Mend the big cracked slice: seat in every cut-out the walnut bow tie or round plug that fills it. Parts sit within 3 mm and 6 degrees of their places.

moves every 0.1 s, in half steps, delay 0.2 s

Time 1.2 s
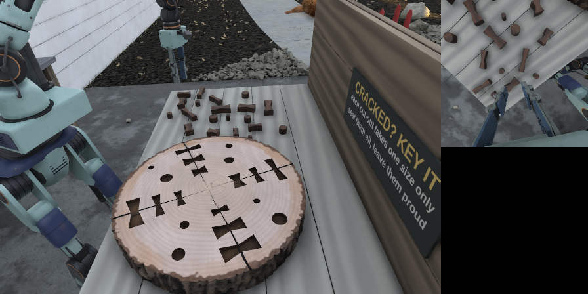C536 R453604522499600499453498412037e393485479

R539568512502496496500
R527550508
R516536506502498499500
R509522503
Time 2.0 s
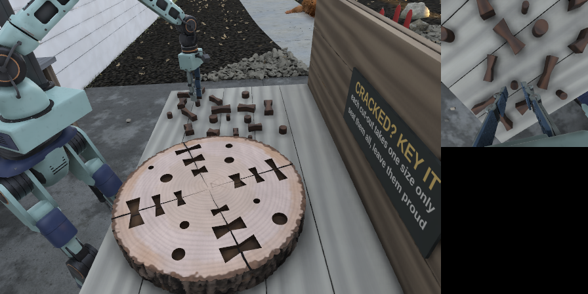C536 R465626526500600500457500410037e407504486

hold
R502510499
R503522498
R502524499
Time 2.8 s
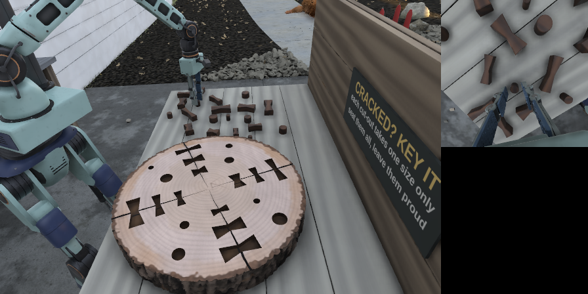C536 R465630526501600500457500410037e408506487

hold
R500500500
hold
hold
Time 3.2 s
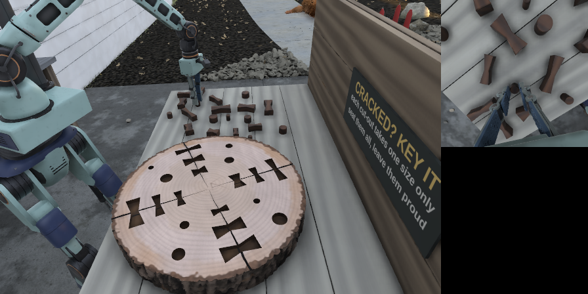C536 R465631526501600499457500410021e408507488

hold
hold
hold
R504484488
R508468473
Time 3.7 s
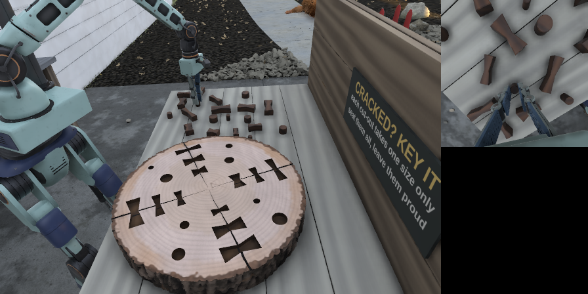C536 R465631526501600499457500410020e408507488

R516460448
R521462428501500502500
R526462410
R528464402
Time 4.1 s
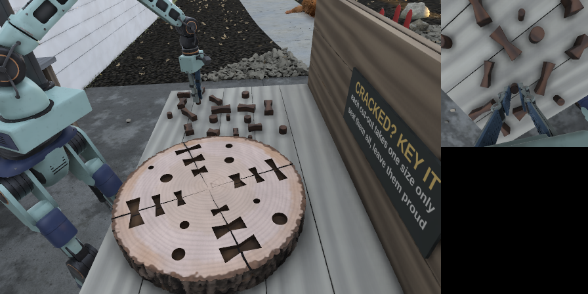C536 R467625520502600499457500410020e407502483

R528468399
R530472401
R533476398
R533478396
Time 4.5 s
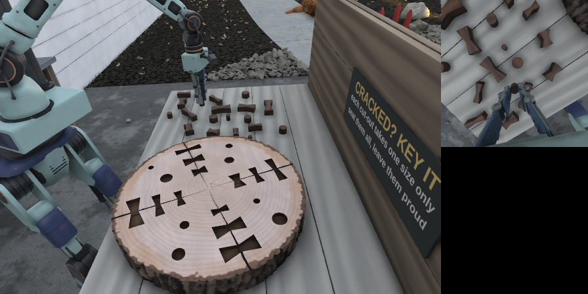C536 R472618502501600500457501410020e408495471

R530482398
R532482397
R532482397
R533486396
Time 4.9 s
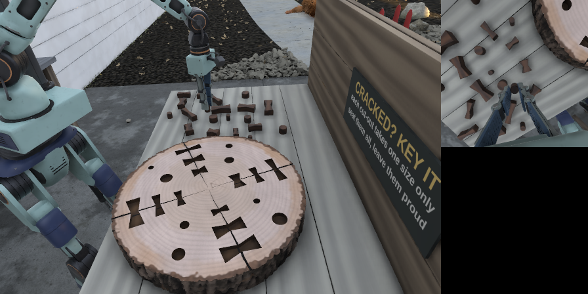C536 R480612477501600500457500410020e410492459

R533488396
R533492396
R536496396
R534502400
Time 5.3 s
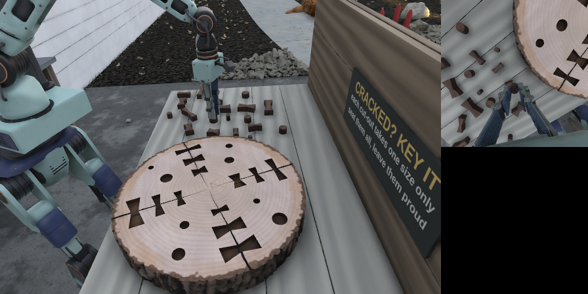C536 R487609454501600500457500410020e412493448

R529508418499498498500
R524512436
R518514459
R510514476
